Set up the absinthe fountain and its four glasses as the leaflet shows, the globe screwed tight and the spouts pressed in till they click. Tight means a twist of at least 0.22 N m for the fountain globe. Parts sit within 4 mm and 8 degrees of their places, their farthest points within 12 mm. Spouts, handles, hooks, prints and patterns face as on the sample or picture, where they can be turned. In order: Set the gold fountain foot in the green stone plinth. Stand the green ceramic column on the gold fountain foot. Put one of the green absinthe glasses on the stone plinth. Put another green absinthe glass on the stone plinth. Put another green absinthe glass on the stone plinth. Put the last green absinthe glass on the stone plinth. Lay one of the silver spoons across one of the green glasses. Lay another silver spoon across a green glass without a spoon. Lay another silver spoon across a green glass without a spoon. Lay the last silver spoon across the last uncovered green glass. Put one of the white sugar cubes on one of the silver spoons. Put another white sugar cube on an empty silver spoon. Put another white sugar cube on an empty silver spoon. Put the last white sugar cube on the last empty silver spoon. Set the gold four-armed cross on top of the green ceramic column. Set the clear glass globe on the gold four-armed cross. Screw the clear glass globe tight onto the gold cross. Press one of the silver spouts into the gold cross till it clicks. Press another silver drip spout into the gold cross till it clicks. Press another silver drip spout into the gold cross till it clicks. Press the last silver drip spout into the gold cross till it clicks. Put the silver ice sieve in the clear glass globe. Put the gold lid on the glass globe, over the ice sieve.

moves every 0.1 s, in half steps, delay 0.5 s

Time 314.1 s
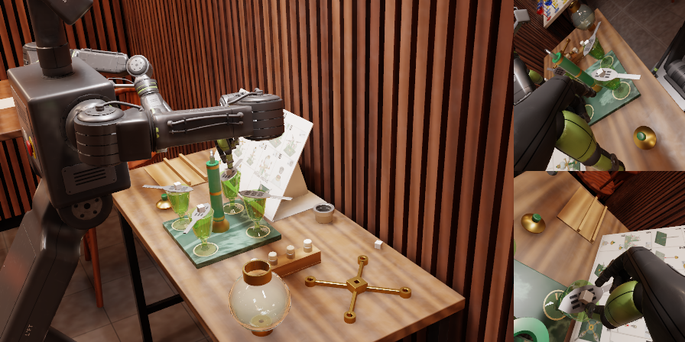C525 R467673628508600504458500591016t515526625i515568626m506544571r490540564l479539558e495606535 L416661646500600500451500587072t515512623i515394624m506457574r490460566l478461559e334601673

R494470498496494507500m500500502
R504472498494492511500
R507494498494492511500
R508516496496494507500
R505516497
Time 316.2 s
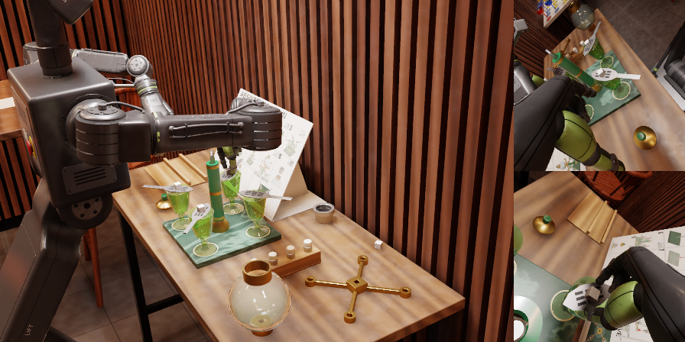C525 R468678628500600500452500587020t515523625i515571626m506544574r490540566l479539560e494612536 L416661646500600500451500587072t515512623i515394624m506457574r490460566l478461559e334601673

Rt500507500i500493500
Rt500506500i500493500
Rt500505500i501493500
Rt500506500i501493500
Rt500502499i500497499
Rt501505498i501494498m500500499r500500499l500500499
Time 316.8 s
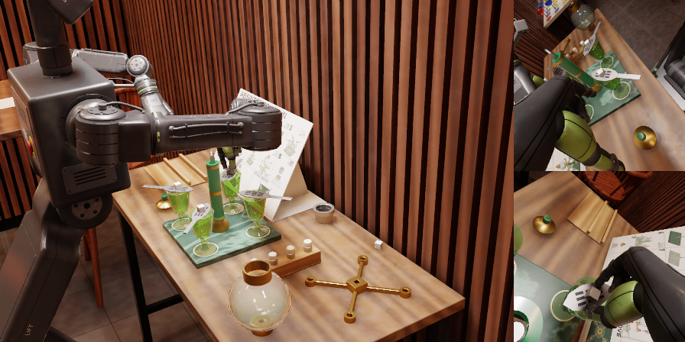C525 R468678628500600500452500587011t515528625i515566626m506544574r490540566l479539560e494612536 L416661646500600500451500587072t515512623i515394624m506457574r490460566l478461559e334601673

Rm500500497r500500497l500500497
Rt501508498i501493498
Rt501507499m500500497r500500497
Rt500507499m500500497r500501498l500501498
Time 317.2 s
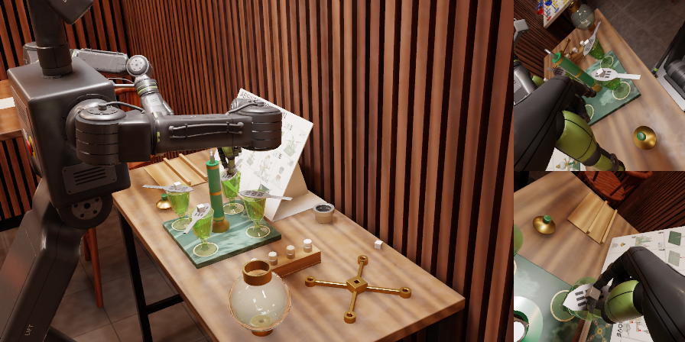C525 R468678628500600500452500587005t515532625i516560627m506544574r490540566l479539560e494612536 L416661646500600500451500587072t515512623i515394624m506457574r490460566l478461559e334601673

hold
hold
R503496500500502500500
hold
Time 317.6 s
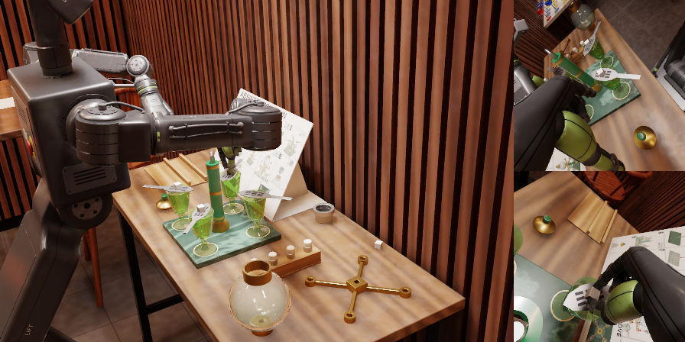C525 R468678628500600500452500587004t515533624i516560626m507544571r490540563l478539557e494612536 L416661646500600500451500587072t515512623i515394624m506457574r490460566l478461559e334601673

hold
hold
R500496497502504501500
R500496497502506501500
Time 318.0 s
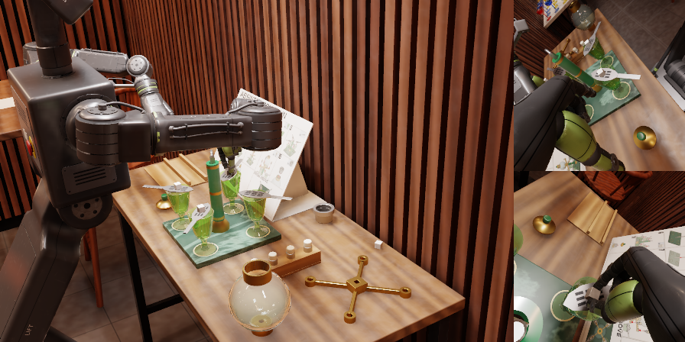C525 R468678628500600500452500588004t515533625i516560626m507544569r490541562l478540555e494612536 L416661646500600500451500587072t515512623i515394624m506457574r490460566l478461559e334601673

R500496497500508500500
R500496497500508500500
R500498497500508500500
R500500497501508498500e500492503
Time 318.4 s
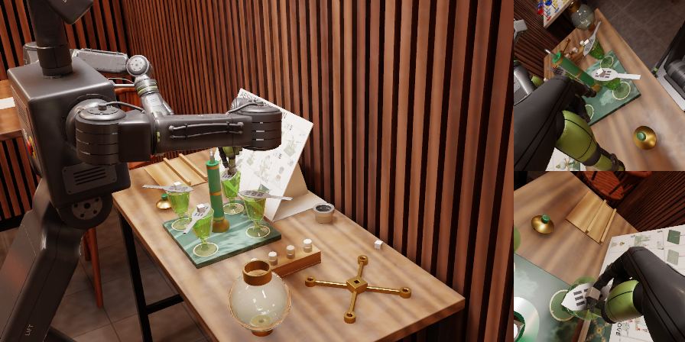C525 R468678628500600500453500588004t515533625i516560626m507544569r490541562l478540555e494612536 L416661646500600500451500587072t515512623i515394624m506457574r490460566l478461559e334601673

Re500492503
hold
hold
hold
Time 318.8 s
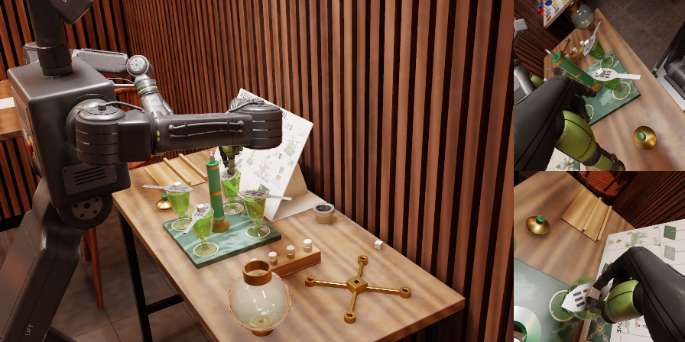C525 R468678628500600500459500591004t515533625i516560626m507544569r490541562l478540555e495611535 L416661646500600500451500587072t515512623i515394624m506457574r490460566l478461559e334601673

Rt501505499i500495499r500500499
R500498497500502500500t500502500i500498500
R500496497t500499500i500501500r500500501
R500490497500500500500t500497500i500503500r500500501
R498478499t500495499i499505499
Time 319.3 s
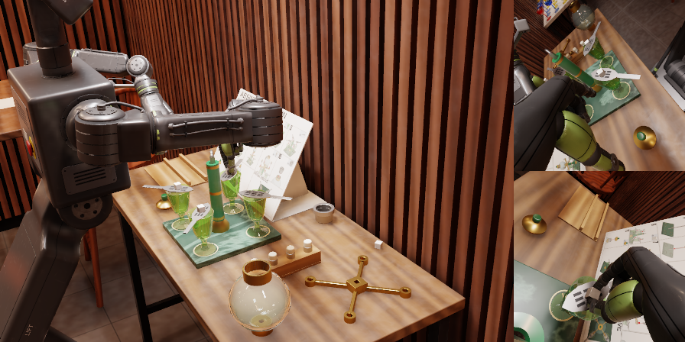C525 R468678628500600500460500592004t515533625i516560626m507544569r490541562l478540555e495610535 L416661646500600500451500587072t515512623i515394624m506457574r490460566l478461559e334601673

R498470499t500492499i499509499m500500502r500500502l500500502
R500478497t500495499i499506499m500499503l501499503
Ri500503500m500499503r500500502
Rm500500502r500500502l501499502
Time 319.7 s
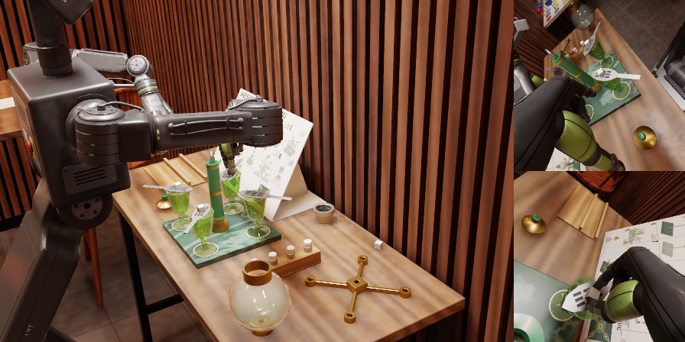C525 R468678628500600500461500592006t514532625i515561626m507544569r490541561l478540555e495610535 L416661646500600500451500587072t515512623i515394624m506457574r490460566l478461559e334601673

Rm500500502
R501496496t500499500i500502500r500500502l500500501
R513488487499506502500m499500502
R531480478499514504500i500501500
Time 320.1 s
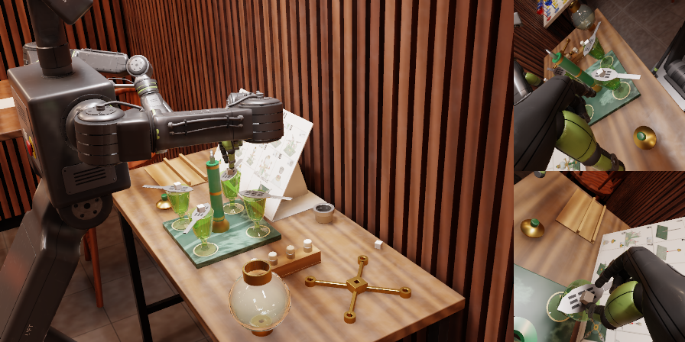C525 R468674628500600500461500592016t514525624i515568625m507543571r490541564l479540558e495608535 L416661646500600500451500587072t515512623i515394624m506457574r490460566l478461559e334601673

R559480463499528507500t501499500e517482454
R583484449500542510500e520480434
R594490442498552512500e518484427
R591494443499556514500e513492433
R586498446500558516500e509492435
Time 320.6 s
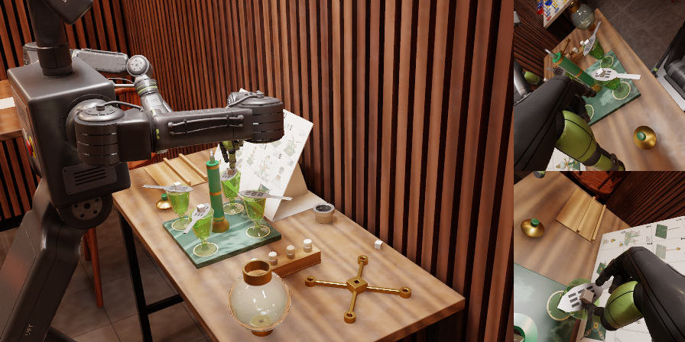C525 R471672627499600499464501593017t514525624i515570625m506543574r490541566l479539559e496607532 L416661646500600500451500587072t515512623i515394624m506457574r490460566l478461559e334601673

R580502449503558515500e506494445
R576504451504558514500
R573504451504558514500
R569510450507558514500
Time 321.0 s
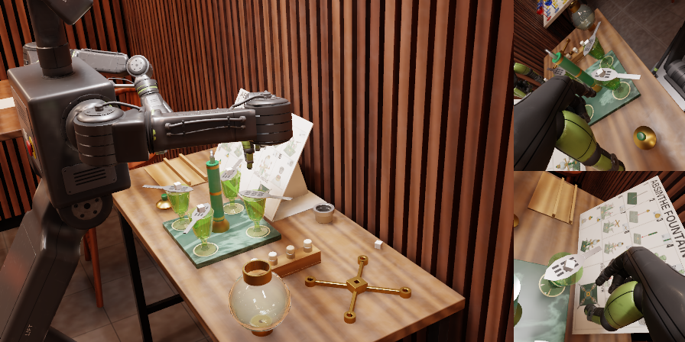C525 R488670617492600500496500600018t515524624i515570625m506543574r490541566l479539559e500603517 L416661646500600500451500587072t515512623i515394624m506457574r490460566l478461559e334601673

R566512454508558512500
R565514452510560510500
R564516454511560512500
R562518453512558510500
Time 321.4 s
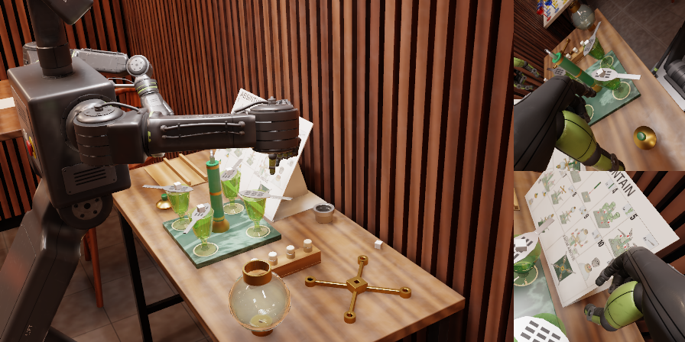C525 R505671606482598508538500592018t515524624i515570625m506543574r490541566l479539559e501603505 L416661646500600500451500587072t515512623i515394624m506457574r490460566l478461559e334601673

R562522453512560507500e493528474
R561524454513560506500
R561528454516560505500
R563532451515558504500
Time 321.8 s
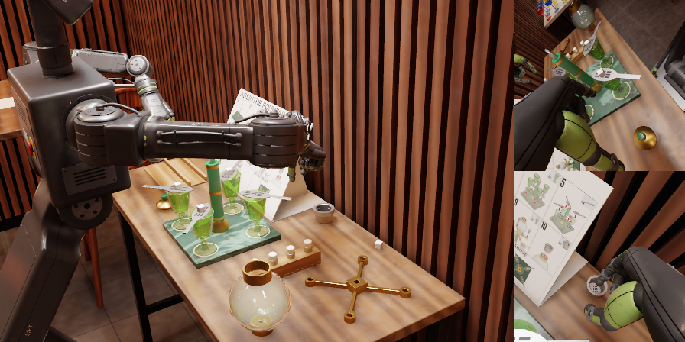C525 R520674596480595522574500567018t515524624i515570625m506543574r490541566l479539559e500607495 L416661646500600500451500587072t515512623i515394624m506457574r490460566l478461559e334601673

R563536451514558501500
R565542449516560500500
R566550448516560500500e490542510
R565556449514556499500e490540518
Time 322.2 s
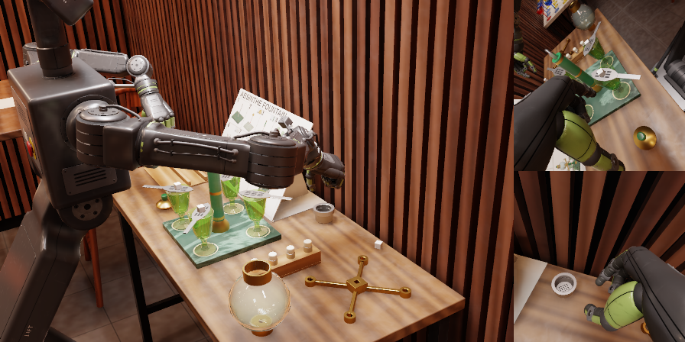C525 R533679587489592538596500529018t515524624i515570625m506543574r490541566l479539559e498614489 L416661646500600500450500587072t515512623i515394624m506457574r490460566l478461559e334601673

R562558453511550496500e490542525
R549556462508536496500e490540525
R533542475505524497500e491530524
R513524487504512498500e496516515
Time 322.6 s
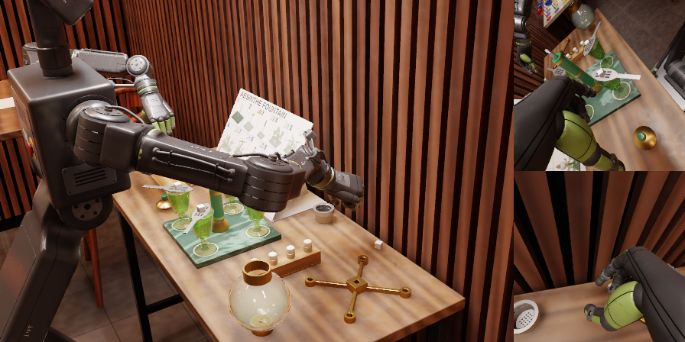C525 R550689575510586550598500480018t515524624i515570625m506543574r490541566l479539559e495624488 L416661646500600500450500587072t515512623i515394624m506457574r490460566l478461559e334601673

R504506495501504498500
R498498499
hold
hold
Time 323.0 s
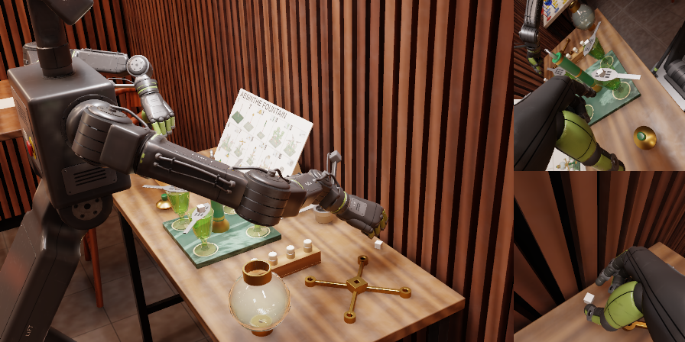C525 R561700568525583550589500455018t515524624i515570625m506543574r490541566l479539559e493632493 L416661646500600500451500587072t515512623i515394624m506457574r490460566l478461559e334601673

hold
hold
hold
R500498500
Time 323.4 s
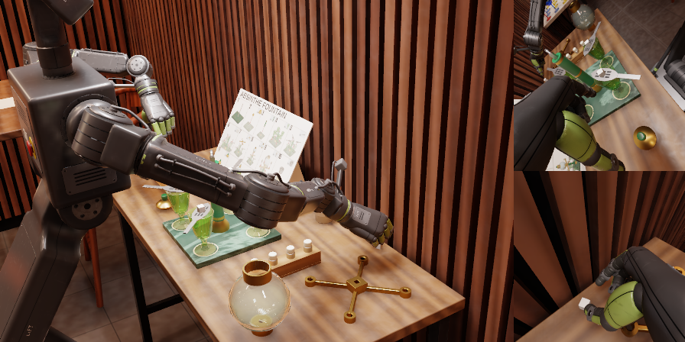C525 R562702567528582550587500452018t515524624i515570625m506543574r490541566l479539559e493632494 L416661646500600500451500587072t515512623i515394624m506457574r490460566l478461559e334601673

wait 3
R501508514500504500500
R504520527500508500500
R504532524
R502536510500504500500
R502530501
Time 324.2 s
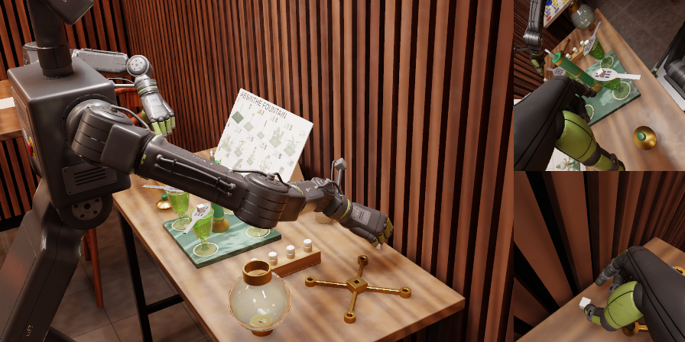C525 R562702567528582550588500452018t515524624i515570625m506543574r490541566l479539559e493632494 L416661646500600500451500587072t515512623i515394624m506457574r490460566l478461559e334601673

R500520497
R498510496
R498502499
hold
